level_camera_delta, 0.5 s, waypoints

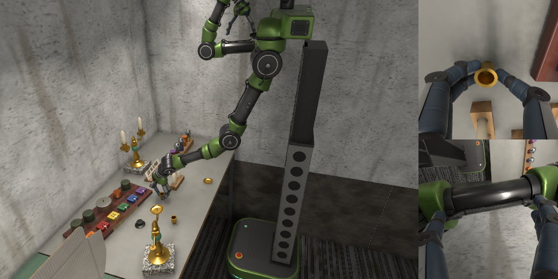R 171 239 1608, 0 100 0, -96 0 28, 126, tips 0 -75 146, 12 74 147, -12 74 147. L -270 1023 1197, 0 100 0, -86 0 50, 20, tips 0 18 145, 12 -19 146, -12 -20 146. Base. Camera 1854, 0 49 87, 100 1 0

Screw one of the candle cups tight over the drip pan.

R501500500500500500500 L495452509500500500485t500491497i500508498m500508497 B500500500
